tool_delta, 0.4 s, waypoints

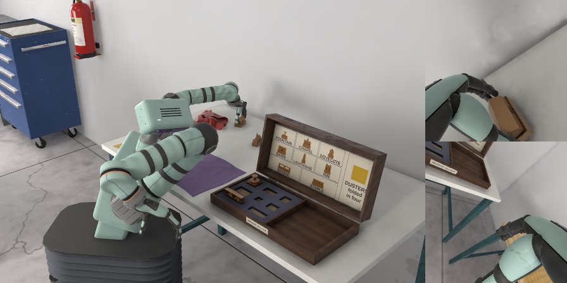R -160 768 1039, 0 100 0, 100 0 -10, 81, tips 13 -10 103, 18 89 104, 3 90 105. L 115 922 2163, 0 100 0, -45 0 -89, 72, tips 12 3 105, 18 -81 105, 3 -81 105. Base. Camera 953, -1 43 90, 100 3 0

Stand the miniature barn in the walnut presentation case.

R500500500 L500500500500499501485t500492500i500509500m500509500 B500500499
